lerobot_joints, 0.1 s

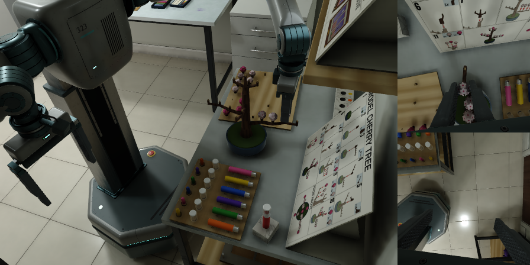R joints 98 80 -78 135 105 -103 57, 383 -399 287, 0 0 -100, 0 -100 0, 128. L joints 99 25 -108 81 100 -78 66, 692 152 165, -1 1 -100, 22 -98 -2, 25. Torso joints 687. Camera 950 -576 868, -46 54 -71, 82 55 -11
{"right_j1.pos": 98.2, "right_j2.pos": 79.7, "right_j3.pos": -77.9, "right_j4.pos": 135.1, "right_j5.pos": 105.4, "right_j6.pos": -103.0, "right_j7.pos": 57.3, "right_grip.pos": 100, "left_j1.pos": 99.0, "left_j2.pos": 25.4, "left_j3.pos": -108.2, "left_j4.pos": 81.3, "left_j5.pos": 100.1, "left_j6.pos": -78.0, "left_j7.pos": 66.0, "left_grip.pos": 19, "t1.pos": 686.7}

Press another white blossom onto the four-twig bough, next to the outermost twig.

{"right_j1.pos": 98.1, "right_j2.pos": 79.8, "right_j3.pos": -78.0, "right_j4.pos": 135.2, "right_j5.pos": 105.4, "right_j6.pos": -102.9, "right_j7.pos": 57.3, "right_grip.pos": 100, "left_j1.pos": 99.3, "left_j2.pos": 25.4, "left_j3.pos": -107.9, "left_j4.pos": 81.1, "left_j5.pos": 100.3, "left_j6.pos": -78.4, "left_j7.pos": 65.8, "left_grip.pos": 0, "t1.pos": 687.1}
